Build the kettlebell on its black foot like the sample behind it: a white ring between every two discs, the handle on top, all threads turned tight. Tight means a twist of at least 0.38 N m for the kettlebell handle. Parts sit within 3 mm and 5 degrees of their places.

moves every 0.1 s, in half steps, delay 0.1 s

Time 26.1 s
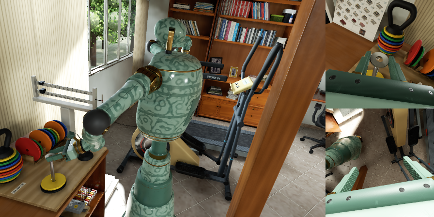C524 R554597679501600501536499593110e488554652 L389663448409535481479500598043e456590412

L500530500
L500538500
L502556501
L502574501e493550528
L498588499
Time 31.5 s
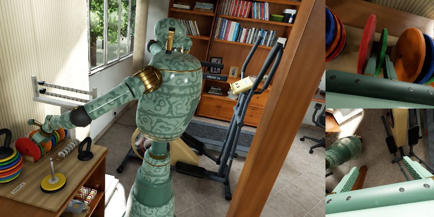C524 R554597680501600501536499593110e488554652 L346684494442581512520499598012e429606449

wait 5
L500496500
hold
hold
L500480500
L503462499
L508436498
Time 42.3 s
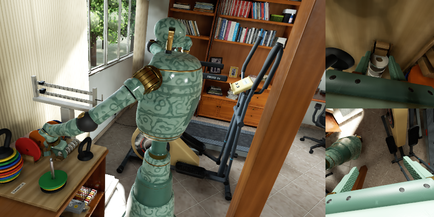C524 R554597680501600500536499593110e488554652 L378701500507594535402499521043e433616455

L501424487486516515500
L501422479477524523500
L500426477471530529500
L498428471469532533500
L500430465468532535500
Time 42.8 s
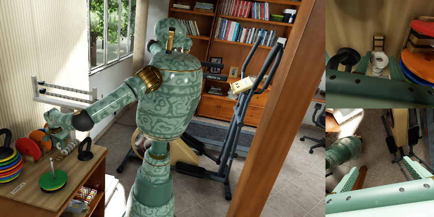C524 R554597679501600501536499593110e488554652 L378682496494598519409487538043e434606440

L502434462468532535500
L504440458468530535500
L504444454468528535500
L506450450467528536500
L508458447466528538500
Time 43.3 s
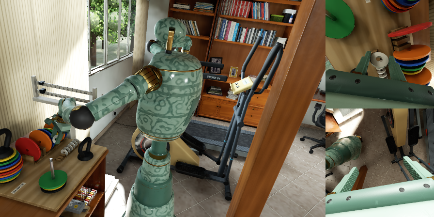C524 R554597680501600501536499593110e488554652 L379665485463593495431476568043e438596428

L510468443466526538500
L513478438466526538500
L514484436466524538500
L518494434465522540500
L520502431465522540500
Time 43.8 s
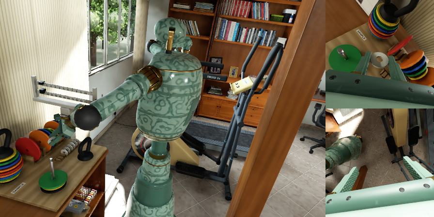C524 R554597679501600501536499593110e488554652 L382657469429569482459481589043e447590417

L524512428464522537500
L526520432468518535500
L524520447480512523500
L517516464489506510500
L508508479
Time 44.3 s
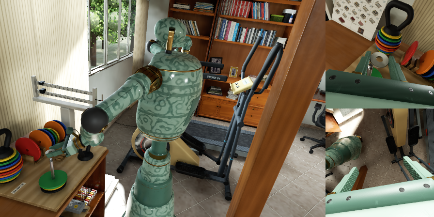C524 R554597679501600501536499593110e488554652 L388660451409537481478498598043e454589412

hold
L500500500500500500500
hold
hold
L502506501
L503512502
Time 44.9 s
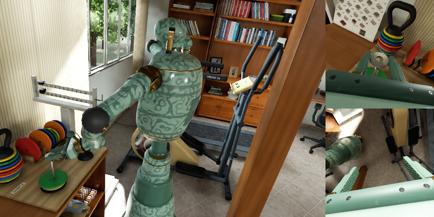C524 R554597679501600501536499593110e488554652 L389662448409536481479500598043e455589412

L503518499
L500522500
L500528500
L500534500
L502550501
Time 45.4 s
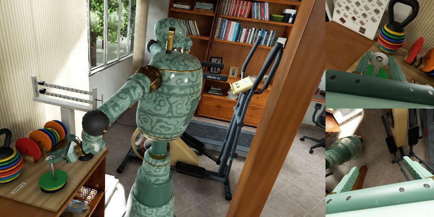C524 R554597679501600501536499593110e488554652 L389667448409536481479500598043e455593413

L501566498e490544524
L500578500
L500580500
L502566501
L502546501
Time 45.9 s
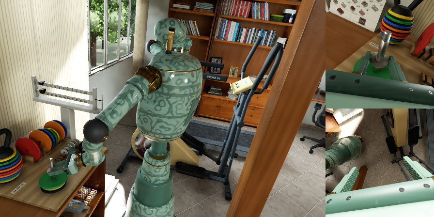C524 R554597679501600500536499593110e488554652 L389686448408535481479500598043e453606421

L502526501
L503512499500500500510
L501504498500500500508
hold
L500498500
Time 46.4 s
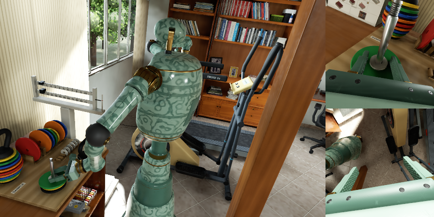C524 R554597680501600501536499593110e488554652 L390693448409535480479500598051e454611424

hold
hold
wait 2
L511488502
L524474507500502500500
L533452522500504496500
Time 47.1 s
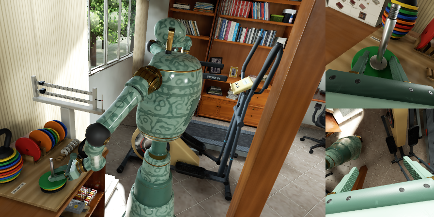C524 R554597679501600501536499593110e488554652 L392690449409536481480500598051e454609422

L538430539500506488500
L524418561500512484500
L504418579501516479500
L484424590500516477500
L468434597500516477500e468476511
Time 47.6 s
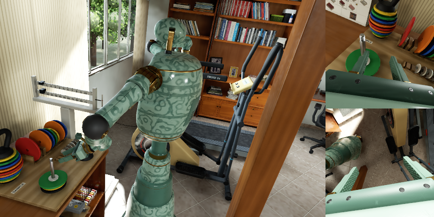C524 R554597679501600501536499593110e488554652 L397672464413549490489502599051e454598416

L454446601501516479500
L443456601501514479500
L434470600501514479500
L428482599501516479500
L423498594500516477500
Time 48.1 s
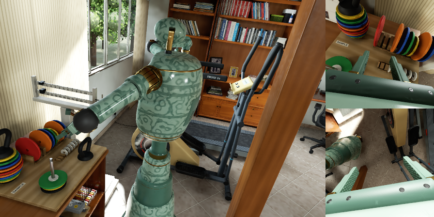C524 R554597679501600501536499593110e488554652 L380659494426567502506503600051e440598427

L420512588500516477466
L422530577502516478500
L428544562502516478500
L450544538500510484500
L472536516500504493500
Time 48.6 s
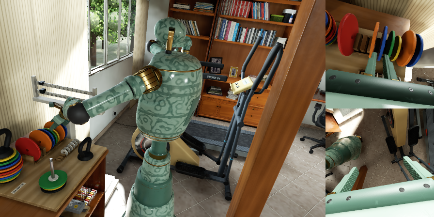C524 R554597680501600501536499593110e488554652 L362666513441580512520500598017e428601444

L490520501501502498500
L499506497
hold
hold
L497506501
